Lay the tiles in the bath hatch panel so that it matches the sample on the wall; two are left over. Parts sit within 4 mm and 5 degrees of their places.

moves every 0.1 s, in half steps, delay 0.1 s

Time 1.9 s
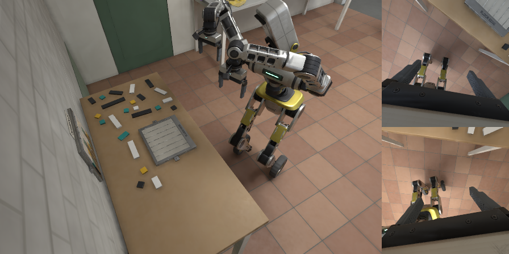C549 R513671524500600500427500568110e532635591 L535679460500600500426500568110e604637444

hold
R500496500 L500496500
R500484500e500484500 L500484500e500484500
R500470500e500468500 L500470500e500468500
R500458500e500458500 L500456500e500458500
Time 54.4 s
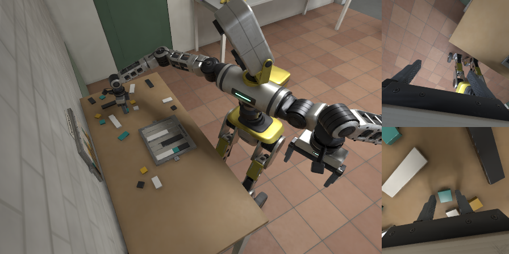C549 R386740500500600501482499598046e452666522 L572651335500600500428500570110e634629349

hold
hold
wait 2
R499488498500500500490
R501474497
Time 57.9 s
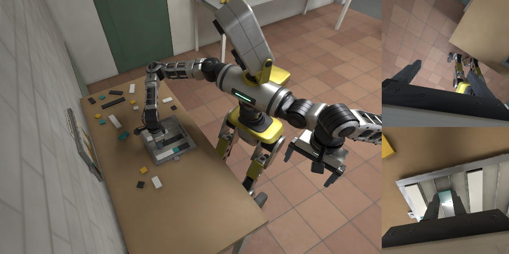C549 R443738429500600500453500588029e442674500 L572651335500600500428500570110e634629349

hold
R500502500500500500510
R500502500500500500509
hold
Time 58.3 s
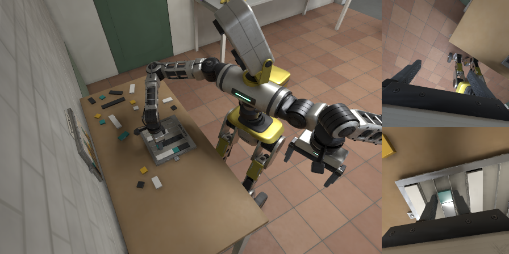C549 R443738429500600500453500588039e442674500 L572651335500600500428500570110e634629349

hold
R500494500
R500482500
R495470507500500500508
R489464519
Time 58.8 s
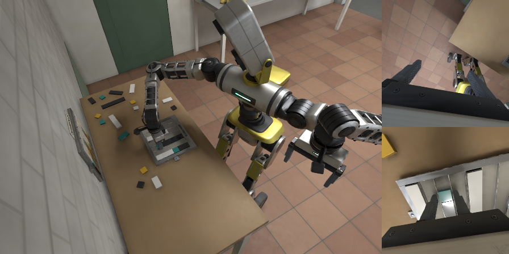C549 R443736429500600500453500588038e442673501 L572651335500600500428500570110e634629349

R477468543
R461476569500502500500
R448486591
R441494604500502500500
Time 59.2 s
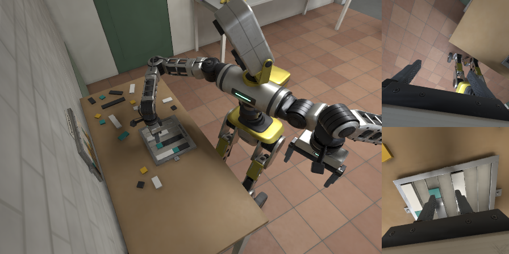C549 R438730438500600500454500589046e445669509 L572651335500600500428500570110e634629349

R438498608
R439498609
R437498610501502502500
R437500610
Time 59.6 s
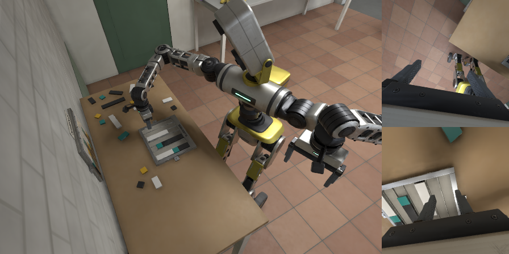C549 R425729461500600500454500589046e454663526 L572651335500600500428500570110e634629349

R437502610500502500500
R437504610500502500500
R440506607
R445510600503502501500e510498511
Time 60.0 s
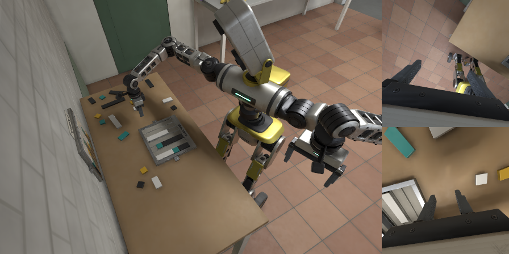C549 R411729485500600499456501590046e461658534 L572651335500600500428500570110e634629349

R455512579e503506505
R470510551
R482506527
R495504512500500500500
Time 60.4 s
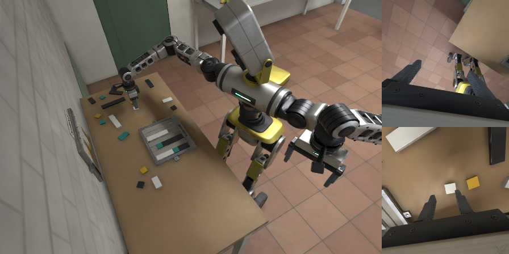C549 R402731502500600500457500590046e463658535 L571651336500600500428500570110e634629349

hold
hold
hold
R496518502500506500492
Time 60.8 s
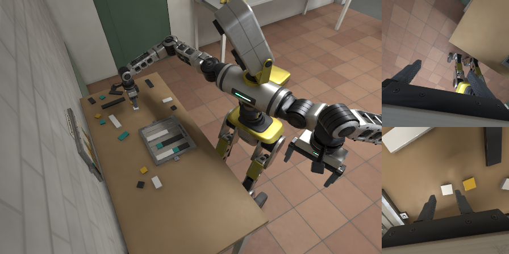C549 R401732503500600500457500590046e463658535 L572651336500600500428500570110e634629349

R494536505500510500500
R496540504500508500500
R498532501
R500520500
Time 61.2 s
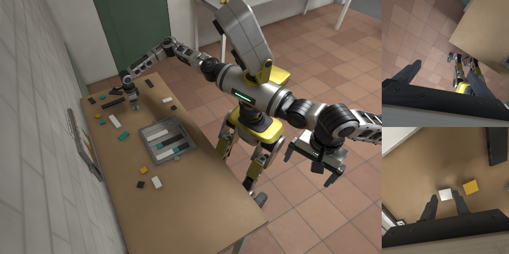C549 R400738504500600500462500592038e461659534 L571651336500600500428500570110e634629349

R500510500500500500485
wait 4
R500502500500500500490
hold
hold
R500488500
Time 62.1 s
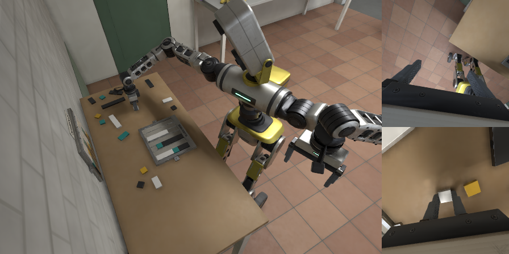C549 R400740504500600500462500592029e461659533 L572651335500600500428500570110e634629349

R501474497
R506460486
R513452469
R526460440500498500500
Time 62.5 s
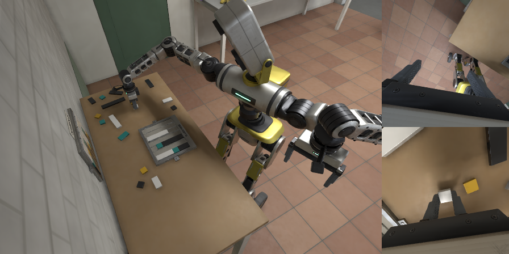C549 R401735503500600500462500592029e462658534 L572651336500600500428500570110e634629349

R537476414500496500500
R548488395
R550494385500496500500
R552498382
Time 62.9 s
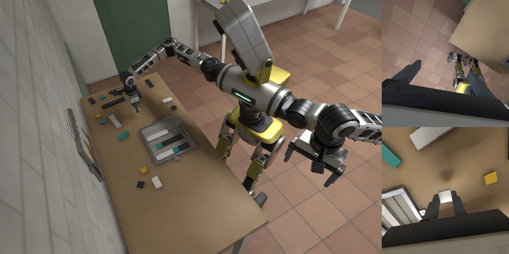C549 R408729486499600500460500592029e461659533 L572651335500600500428500570110e634629349

R552500382499496498500
R552502382499496498500
R552502382499496498500
R552504382500496500500e456522426
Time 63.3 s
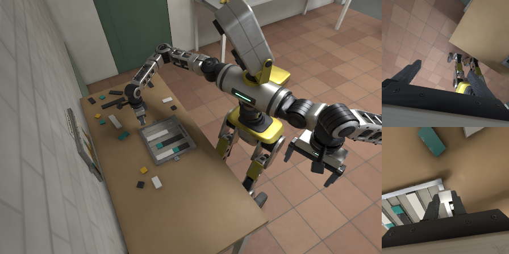C549 R419729460500600500457500590029e452664523 L572651336500600500428500570110e634629349

R551508384500496500500e458520418
R546512392500496500500e466528414
R543520404499496498500e475530419
R532520430e485520438
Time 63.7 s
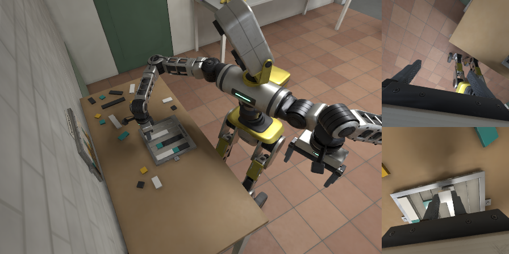C549 R430731435500600501455499589029e443670506 L572651335500600500428500570110e634629349

R519516457
R508510480
hold
hold
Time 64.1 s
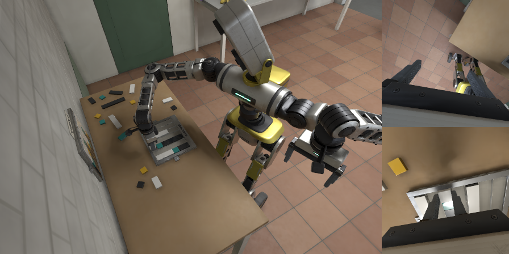C549 R435734425500600500454500589029e441673496 L572651335500600500428500570110e634629349

R501500502
hold
R504506503
R504510504500498500500
R507510505
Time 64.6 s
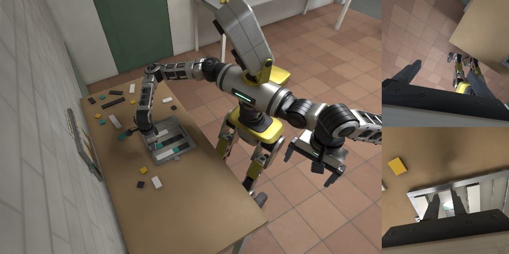C549 R435735425500600500454500589029e441673496 L572651335500600500428500570110e634629349

R509508504
R505510502
R501514502
hold
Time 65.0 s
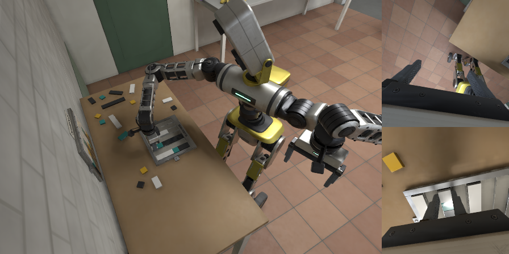C549 R436737426500600500453500588029e442674497 L572651335500600500428500570110e634629349

R500504500
hold
hold
R500500500
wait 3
R500500500500500500510
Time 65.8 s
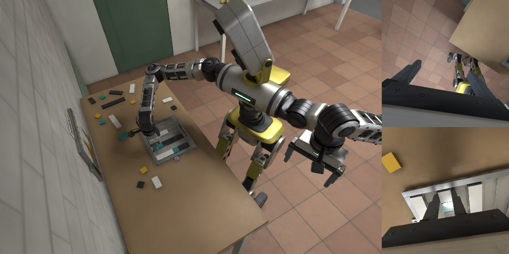C549 R436738426500600500453500588029e442674497 L572651335500600500428500570110e634629349

R500500500500500500509
hold
hold
R500496500
R500486500
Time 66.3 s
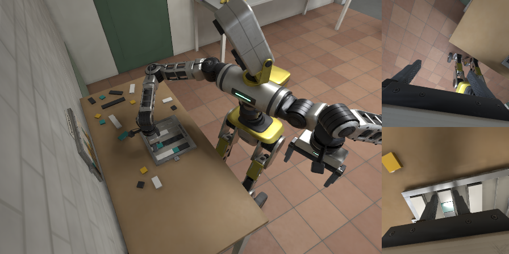C549 R436738426500600500453500588038e442674497 L572651335500600500428500570110e634629349

R499474494500502500508
R495466478500508500500
R489468452500518500500
R483476417500532500500
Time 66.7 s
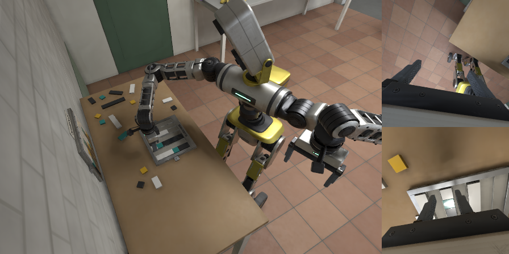C549 R436734425500600500454500589046e441673496 L572651336500600500428500570110e634629349

R476486387500544500500
R473496366500552500500
R471502362500552500500
R474508372501548502500e531496361
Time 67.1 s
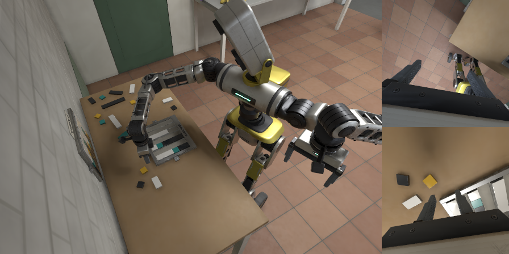C549 R431729401500600500484500599046e440675473 L572651336500600500428500570110e634629349

R476510391499542503500e538492376
R483512421499530503500e538496411
R490510454498518501500e527498446
R495506480498508501500
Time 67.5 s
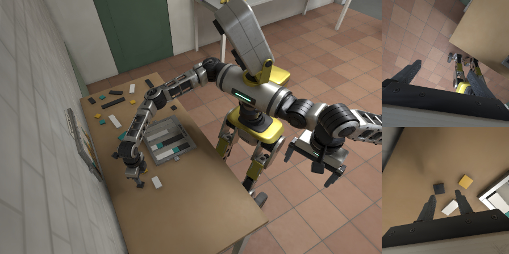C549 R426731378501600501514499599046e448674447 L572651335500600500428500570110e634629349

hold
R497500499
hold
hold
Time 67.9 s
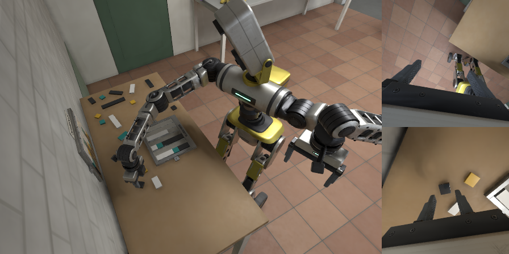C549 R426732376500600500518500598046e449674444 L572651336500600500428500570110e634629349

R496518500
R492534502
R494540501
R497534499
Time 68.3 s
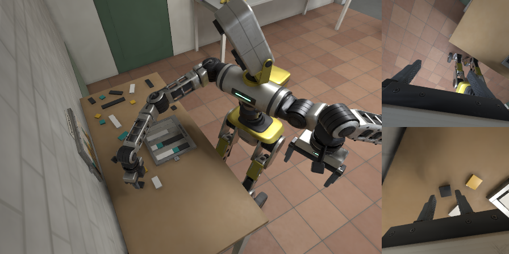C549 R425735376500600500518500598046e450675443 L572651336500600500428500570110e634629349

R500520500
R500510500500502500477
hold
hold
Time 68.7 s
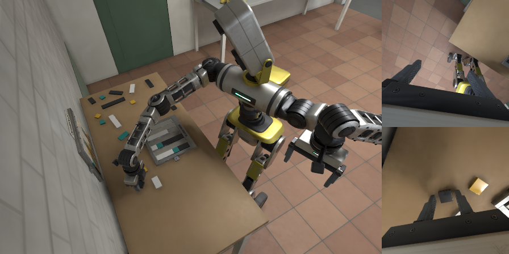C549 R424740376500600500518500598046e451678442 L572651335500600500428500570110e634629349

hold
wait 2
R500488500500500500490
R501474502
R505458515500496500500
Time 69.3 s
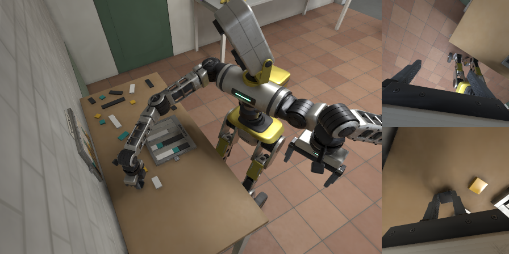C549 R424739376500600500519500598029e451677442 L572651335500600500428500570110e634629349

R510452533500492500500
R516460563500488500500
R526474592500482500500e458494608
R533488613500478500500e464494628
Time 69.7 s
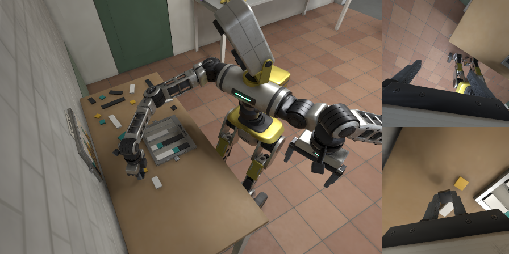C549 R427730386499600500511500599029e445675453 L572651335500600500428500570110e634629349

R537496622501476497500
R538500624503476496500
R536500625502476499500
R537502627502476499500
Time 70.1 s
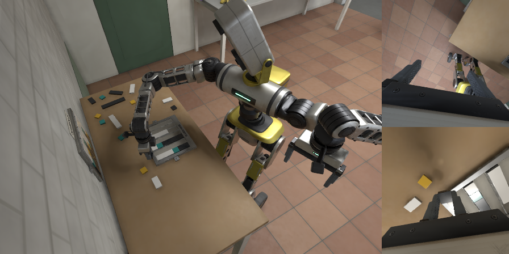C549 R435729411499600500494500600029e440674480 L571651335500600500428500570110e634629349

R537500627502474499500
R536500625501474497500
R538502624501474497500
R536506625502476499500
